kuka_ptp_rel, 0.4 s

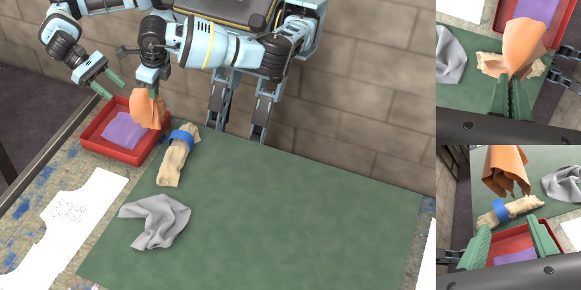R joints 105 64 -67 107 133 -57 -50, 497 -176 1062, 8 88 -46, 99 -10 -2, 50. L joints 140 8 -83 68 110 -100 -21, 529 -11 1143, 0 -13 -99, -100 -8 1, 4. Torso joints 393. Base. Camera 1406 653 2158, -58 -31 -75, -44 90 -3

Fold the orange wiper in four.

R: PTP_REL {A1 -0.13, A2 0.16, A3 0.07, A4 -0.08, A5 0.20, A6 -0.09, A7 -0.28}
L: PTP_REL {A1 0.03, A2 -0.29, A3 -0.04, A4 -0.28, A5 -0.02, A6 -0.03, A7 0.00}
L: GRIP(0.0)
SET_base({forward 0.0, left 62.6, turn_left 0.00})
